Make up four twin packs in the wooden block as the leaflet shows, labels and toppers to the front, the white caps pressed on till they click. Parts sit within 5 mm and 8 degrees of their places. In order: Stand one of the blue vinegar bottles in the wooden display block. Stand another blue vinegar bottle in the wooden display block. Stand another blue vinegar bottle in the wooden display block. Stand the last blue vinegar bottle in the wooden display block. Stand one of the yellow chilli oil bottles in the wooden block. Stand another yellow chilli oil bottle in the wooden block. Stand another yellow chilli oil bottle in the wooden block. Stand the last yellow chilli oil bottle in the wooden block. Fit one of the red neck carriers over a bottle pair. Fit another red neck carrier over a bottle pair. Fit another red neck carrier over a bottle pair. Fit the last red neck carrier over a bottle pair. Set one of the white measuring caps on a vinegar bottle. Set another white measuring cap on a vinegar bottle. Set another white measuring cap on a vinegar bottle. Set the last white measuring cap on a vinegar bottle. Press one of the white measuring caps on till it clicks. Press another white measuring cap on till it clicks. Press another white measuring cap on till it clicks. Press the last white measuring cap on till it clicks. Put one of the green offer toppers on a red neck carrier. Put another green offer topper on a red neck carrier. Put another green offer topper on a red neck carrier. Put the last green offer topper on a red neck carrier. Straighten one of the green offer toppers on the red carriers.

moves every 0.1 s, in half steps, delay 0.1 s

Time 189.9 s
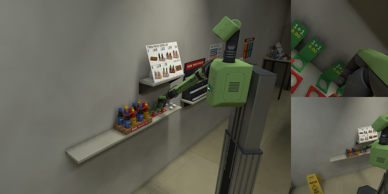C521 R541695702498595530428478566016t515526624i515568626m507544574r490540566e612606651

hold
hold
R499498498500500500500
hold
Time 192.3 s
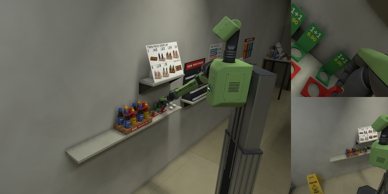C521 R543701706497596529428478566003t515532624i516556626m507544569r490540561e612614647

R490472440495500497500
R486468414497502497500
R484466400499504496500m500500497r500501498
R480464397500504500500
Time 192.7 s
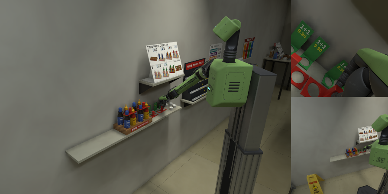C521 R540695696499596527428480566003t515532624i516556626m507544566r490541558e612603652

R477460400501504504500
R475454401504504505500t502511497m500501499r500502499
R474450403506504506500
R471444408506502506500
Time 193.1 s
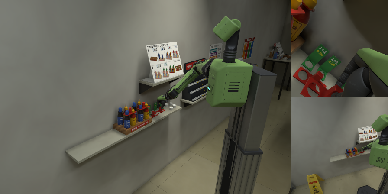C521 R535686675498596529430478568004t515532624i516556626m507544563r490542556e606594655

R471440413506500506500
R467436416506500505500
R463432421504500505500
R455428428504500505500
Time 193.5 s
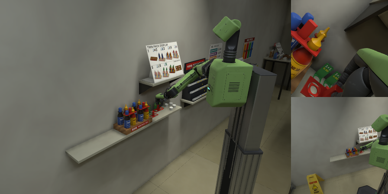C521 R529673656494594533432472568004t516532624i516556626m507545563r490544555e608600653

R449426436
R439428452502500499500
R432432469501500497500
R420440493501498496500
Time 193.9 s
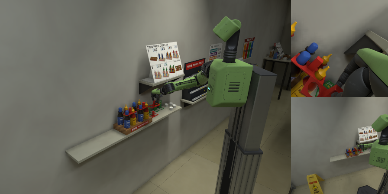C521 R519658643493593535433469567004t516532624i516556626m507545563r490544555e605619645

R413452517503496495500
R409472539502496493500
R410488553500496494500
R416504560497498497500
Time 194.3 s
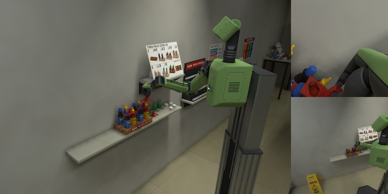C521 R501648645496593536431472566004t516532624i516556626m507545563r490544555e588631635

R426514559
R448520548496500501500
R470520532497502503500
R489514518
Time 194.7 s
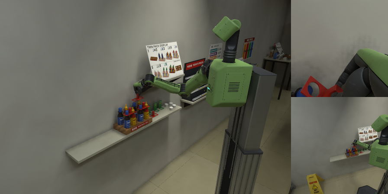C521 R486651656498594533429475566004t516532624i516556626m507545563r490544555e575632630

hold
hold
hold
hold
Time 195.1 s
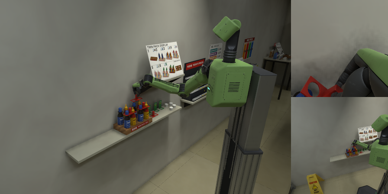C521 R484652658497595532430475567004t516532624i516556626m507545563r490544555e575632629

hold
R500508500497502499500
R502518499
R500526500497500499500
R501530502497500499500
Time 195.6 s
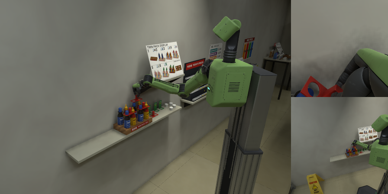C521 R484654658498595531431476568004t516532624i516556626m507545563r490544555e575633629

R501532502497500499500
R500532500497500499500
R500530500497498499500
R498526501
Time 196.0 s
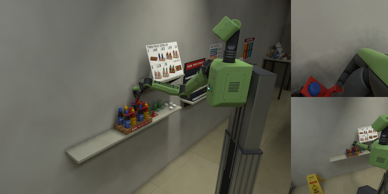C521 R484661658499596529430478568004t516532624i516556626m507545563r490544555e575634628

R500516500498500501500
hold
hold
hold
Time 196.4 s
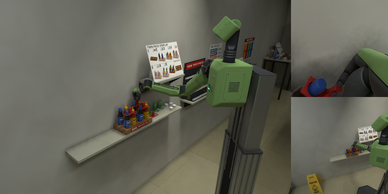C521 R484664659499596528430479568004t516532624i516556626m507545563r490544555e576635627

hold
R500500500t500508498i501493498
R500502500t500503499i500497499
Rt500499500i500501500
Rt500498500i500502500
Rt501497500i500503500
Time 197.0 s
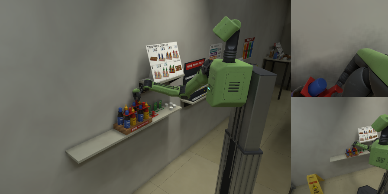C521 R484665659499596528430479568005t515531624i516557626m507545563r490544555e576635627

R499496498t500496500i499504500
R499480490t500493500i499509499m500498503r500498504
R504462480501500497500t499497500m500499503r500497506
R528458468502502493500m499499507r500498507
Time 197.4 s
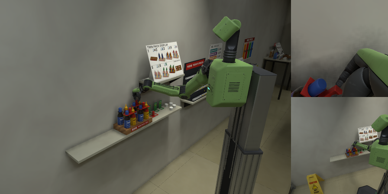C521 R484663658499596528430479568012t515527624i515562626m507545564r490543556e576635627

R555466462503506489500t500501500i500502500m500500504r500499506
R581482456503508489500t500501500r500499505
R595498456504510492500m500500502
R602520464503510497500
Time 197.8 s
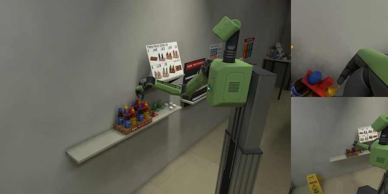C521 R494656650505595530431482570015t515526624i515568625m507544569r490541564e580635629

R596538478501512504500m499500502
R578558507501508510500m500500502
R555572535499504517500m500500502
R534576556497498518500m500500502
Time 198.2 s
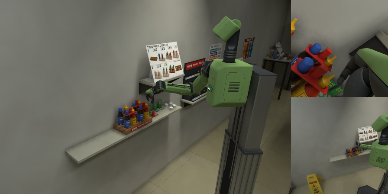C521 R513663647505595532437478574015t515526624i515568625m506543571r490540566e598631637

R520572565495494518500m500500502
R513566567491492518500m500500502
R510560564488490516500
R510556564486490515500
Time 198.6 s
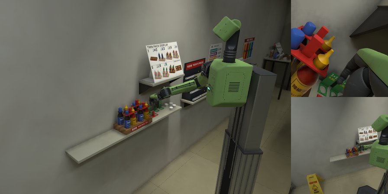C521 R518678660491596528437473573015t515526624i515568625m506543573r490540566e608619645

R509550562485490513500
R510546560483490514500
R512542557481490514500
R512536553481492514500
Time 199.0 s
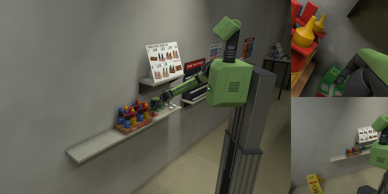C521 R520689672480597516435475572015t515526624i515568625m506543574r490540566e611613648

R512528546483492514500
R511522534487494511500
R508514525490498509500
R504508511
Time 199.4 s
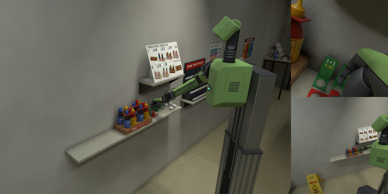C521 R523696682471596503433477571015t515526624i515568625m506543574r490540566e612614648

R501502502499500503500
hold
hold
R496512501503496501500t500504500i500497500
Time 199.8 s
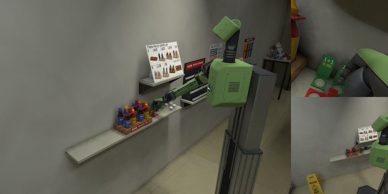C521 R523697683469595500434478571015t515526624i515568625m506543574r490540566e612615647

R492524500503494503500t500505500i500496500
R491526499i500496500
R494518500501500502500t500504500i500496500
R496508501501500502500t500504500i500496500
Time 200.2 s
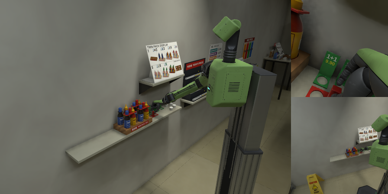C521 R522701683467594501432476569008t515531624i515564625m506543574r490540566e611620644

R497502499t500504500i500495500
Rt500504500i501495500
Rt500502500i500499500
Rt500504499i500496499
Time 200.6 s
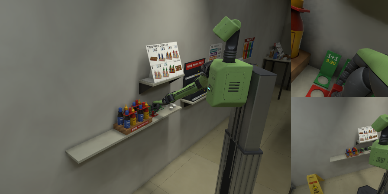C521 R521701683466594501432475569003t515534625i516561626m506543574r490540566e611622643

Rt501508497i501492497m500500497r500500498
Rt501509497i502490497r500500497
Rt501510497i502489497m500500497
R500500500m500500497r500500497
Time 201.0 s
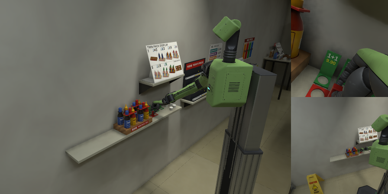C521 R521702683466594501432475569002t515535624i516560625m507543572r490540564e611622643

R500498500m500500497r500500497
R501486497499500498500m500500497
R504474492497500497500m500500497r500500497
R507462475496504495500
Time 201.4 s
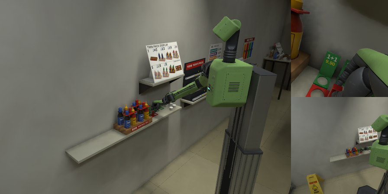C521 R521700683467594501432476569002t515534624i516559626m507543568r490540561e611621644

R512456458495510491500i501491497m500500497r500501497
R516454445496516489500
R520456435500520487500m500500497
R517456421503518491500t501511497m500501498r500501499
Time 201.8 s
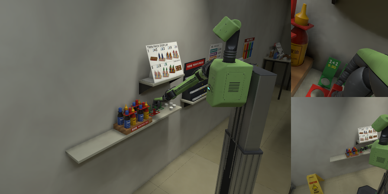C521 R524691674473596501437482575002t515534624i516559625m507544565r490541557e612607651

R514454410506512494500
R504452405
R491448404503498503500m500501499r500501499
R473444412502494508500
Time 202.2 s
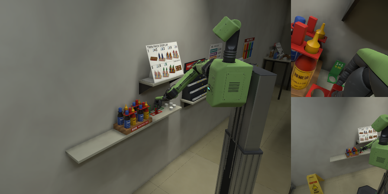C521 R526681656477597506442481579002t515535624i516559625m507545564r490542557e606594655

R455440424502494512500
R441436432501494516500
R432434437501494516500
R426434445501496516500
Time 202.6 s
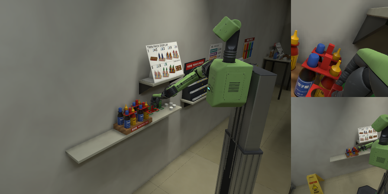C521 R516668640468594506441474577003t515535624i516559626m507545563r490543556e608603652

R424434451498500515500
R418436459498502513500
R414440466497502509500
R407448477499500504500
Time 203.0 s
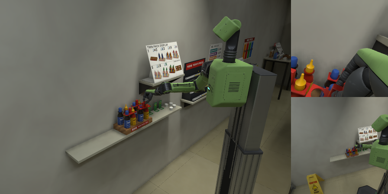C521 R499655630459591506444469577003t515535624i516559626m507545563r490543556e603627640

R401456485499498498500
R393470498502494493500
R388484510505490490500
R391498519506488492500
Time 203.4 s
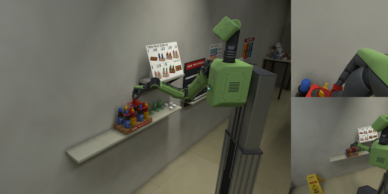C521 R478648627461592505441471575003t515535624i516559626m507545563r490543556e582640624

R404510522505488494500
R433522519501492496500
R460526513499496498500
R484518509
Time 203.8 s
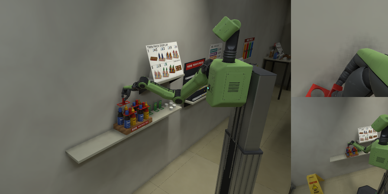C521 R460651630466594503434474571003t515535624i516559626m507545563r490543556e564639614

R497508505500500500500
hold
hold
hold
hold
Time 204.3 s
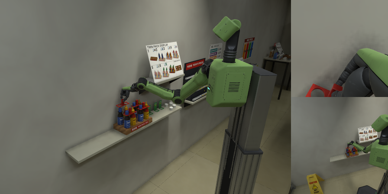C521 R459653631466594503434474570003t515535624i516559626m507545563r490543556e562639613

R502504499499500498500
R502510499498502494500
R502520499
R500528500497500499500
R500534500
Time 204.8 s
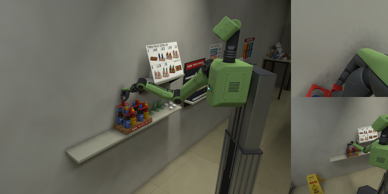C521 R459655631468595503434476571003t515535624i516559626m507545563r490543556e562639612

R500534500497498499500
R500532500
R501530502
R500518500
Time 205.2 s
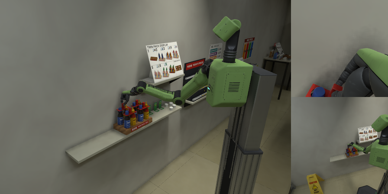C521 R459662631469595501433477571003t515535624i516559626m507545563r490543556e563641611

R500506500
R500498500500500500500
R500498500
Rt501508498i501493498
R499500498t500503499i500498499
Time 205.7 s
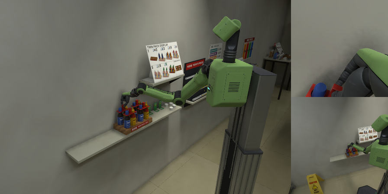C521 R459664631469595501433478571003t515535624i516559626m507545563r490543556e564641611

R500502500t500499500i500501500
Rt500498500i500502500
R500500500t500497500i500503500
Rt500496500i499504500
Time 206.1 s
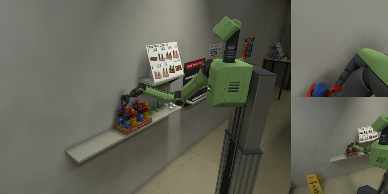C521 R459665631469595501433478571005t515533625i516561626m507545563r490543556e564641611

R499496498t500494500i499506500m500498503r500499504
R506480498502502499500m500499503r500499505
R516464499m500499507r500499505
R539466505507504496500m500500504r500499506
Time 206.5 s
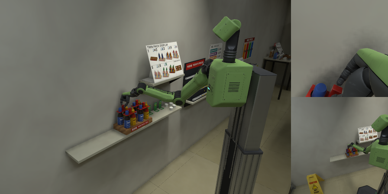C521 R460663631469595501433478571013t515528625i515567626m507544565r490542559e564641611

R561482508510504491500r500499505
R581502506509504489500m499500502r500499504
R594518500508504487500
R596528487504506486500m500500502
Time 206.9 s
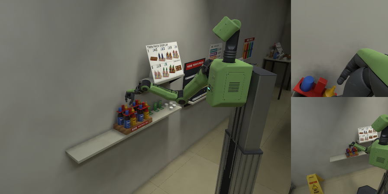C521 R471659633474596507434477571014t515526625i515568626m507544569r490540565e571641617

R595532475498508486500m500500502
R592536465496508487500m500500502
R591536463493508485500m500500502
R587532464495506485500m500500502
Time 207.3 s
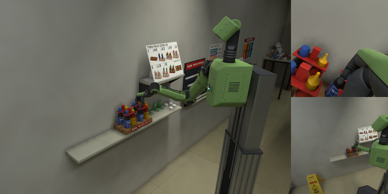C521 R492665629483598509435482574014t515526625i515568626m506543571r490540566e586643621

R584528466496506487500m500500502
R569522472496504489500
R552516478497502490500
R527510487
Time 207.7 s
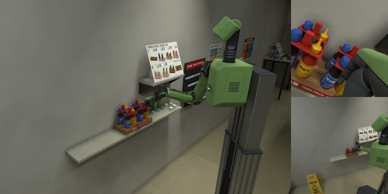C521 R509671622492600506437490577014t515526625i515568626m506543573r490540566e597645623

hold
hold
hold
B501500498
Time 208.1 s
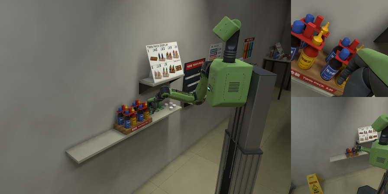C521 R513672620494600506437492577014t515526625i515568626m506543574r490540566e600645622

B504500491
R500500500 B508500480
R500500500 B513500466
R501500502500502500500 B517499453
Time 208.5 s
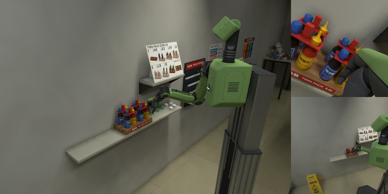C521 R513672622495600506438492578014t515526625i515568626m506543574r490540566e600645623

B521499441
B525498431
R500500500 B528497422
R500502500 B531497413
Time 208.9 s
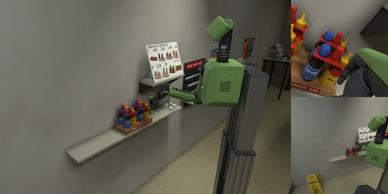C521 R518672635495600506450492586014t515526625i515568626m506543574r490540566e603645625

B533496410
R501500502 B535496407
B535495407
B535495408
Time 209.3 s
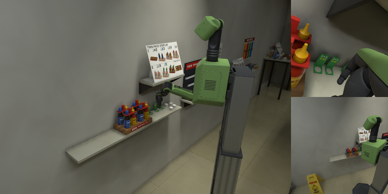C521 R531672657497600507471492595014t515526625i515568626m506543574r490540566e613645627

B535495411
B534495416
B532496422
B530496429
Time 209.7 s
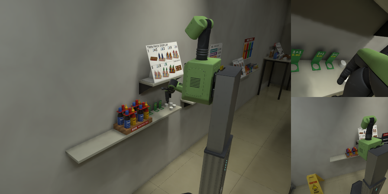C521 R552672677499600508495492600014t515526625i515568626m506543574r490540566e623645627

B527496437
B524497445
R500498500 B520497457
R498498499 B516497466
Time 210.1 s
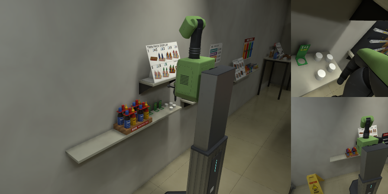C521 R570672688500600508515492599014t515526625i515568626m506543574r490540566e631645626

B511498475
B506498486
R498498499
hold
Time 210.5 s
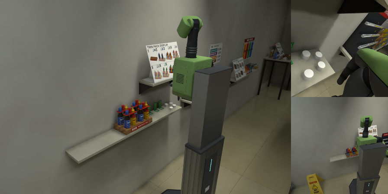C521 R577672692501600508523492597014t515526625i515568626m506543574r490540566e633645625

hold
hold
hold
R496512522500500500500t500495500i500504500 B500500500
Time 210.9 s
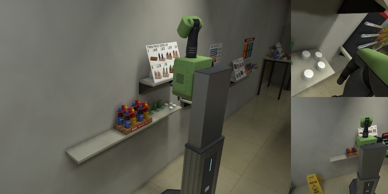C521 R577672692501600508523492597014t515526625i515568626m506543574r490540566e632645625

R490526548500498500500t500488500i500511500
R486540572499496502500
R482548587501496503500
R483550596502496505500
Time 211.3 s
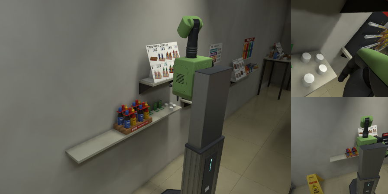C521 R576677701500600507521493597028t515517625i515577626m506543574r490540566e628646628

R484550599502496505500
R484550599504494506500
R484548597504494506500
R488544592505494504500
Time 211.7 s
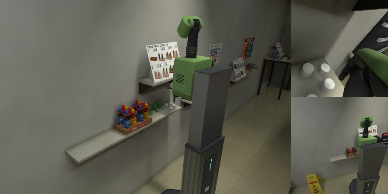C521 R571688721497600508518493598032t515515625i515579626m506543574r490540566e616647635

R489540584503496503500
R494538571501496503500
R498534557
R500526540
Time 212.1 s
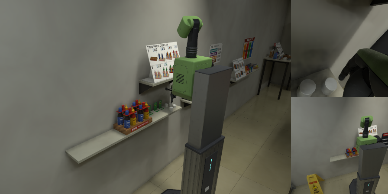C521 R569697738495599509515492599032t515514625i515579626m506543574r490540566e603643644

R503518527502498501500
R504508512
hold
hold
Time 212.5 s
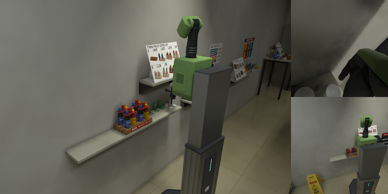C521 R569701744494599509514492599032t515514625i515579626m506543574r490540566e597639649

hold
R499514502500500500500t500505500i500495500
R497528501497498501500t500506500
R497530501t500506500i500494500
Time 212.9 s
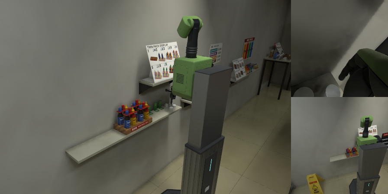C521 R569702745494599509514492599031t515515625i515578626m506543574r490540566e596639649

R497520501t500505500i500493500
R497510501t500504500i500494500
Rt500504500i500493500
Rt500505500i500493500
